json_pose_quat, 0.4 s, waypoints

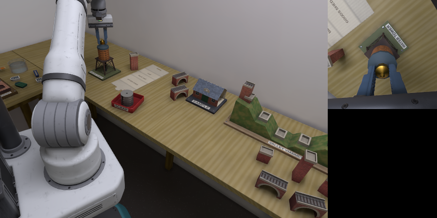R 381 599 976, -1 -1 -100, -96 28 1, 23. Base. Camera 24 -453 1430, 46 63 -63, 84 -55 6
{"arm": {"position": [0.381, 0.599, 0.976], "rotation": [0.007, 0.602, -0.799, 0.001], "gripper": 0.023}, "base": [0.000, 0.000, 0.000]}

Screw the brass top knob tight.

{"arm": {"position": [0.381, 0.599, 0.975], "rotation": [0.007, 0.610, -0.793, 0.001], "gripper": 0.038}}
